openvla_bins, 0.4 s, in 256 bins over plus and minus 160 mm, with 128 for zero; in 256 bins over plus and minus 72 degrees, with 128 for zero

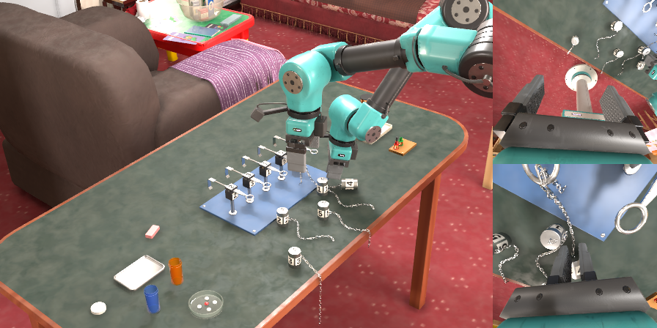R 244 22 1962, -14 83 54, 5 -54 84, 16. L 126 -23 1539, 4 84 54, 35 -52 78, 94. Camera 1140, -4 -84 -54

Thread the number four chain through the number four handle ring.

128 131 127 128 135 131 43 128 128 128 128 128 128 255
